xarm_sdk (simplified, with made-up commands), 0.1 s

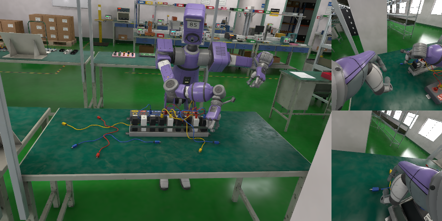R 613 56 67, 13 11 -98, 77 -64 3, 14, tips 17 26 107, 17 68 108, 6 44 74, -10 40 66. L 412 299 263, -3 -53 -85, -100 5 1, 9, tips 17 -30 106, 18 -64 108, 7 -44 74, -10 -40 66. Base. Camera 1749 -390 692, -90 13 -40, 11 99 7
right.set_servo_cartesian([613.3, 55.8, 67.1, 178.2, -9.9, 50.4])
right.set_gripper_position(128)
right.move_thumb(17.0, 26.1, 106.7)
right.move_index(17.1, 67.7, 107.8)
right.move_middle(6.3, 43.5, 74.0)
right.move_ring(-10.1, 40.1, 66.1)
left.set_servo_cartesian([411.8, 299.1, 263.2, 179.5, -31.9, -92.8])
left.set_gripper_position(83)
left.move_thumb(17.2, -29.7, 106.1)
left.move_index(17.7, -64.2, 107.7)
left.move_middle(6.5, -43.9, 73.9)
left.move_ring(-10.0, -40.4, 65.9)
base.move(0.0, 0.0, 0.0)

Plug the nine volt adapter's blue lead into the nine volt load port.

right.set_servo_cartesian([620.0, 54.7, 44.1, 179.7, -11.4, 46.1])
right.set_gripper_position(127)
right.move_thumb(16.7, 25.8, 106.7)
right.move_index(17.2, 67.9, 107.7)
right.move_middle(6.3, 43.5, 74.1)
right.move_ring(-10.1, 40.1, 65.8)
left.set_servo_cartesian([411.5, 299.2, 262.7, 179.5, -31.9, -92.8])
left.set_gripper_position(84)
left.move_thumb(17.2, -29.4, 106.3)
left.move_index(17.2, -64.7, 108.5)
left.move_middle(6.5, -43.9, 74.0)
left.move_ring(-10.0, -40.4, 65.3)
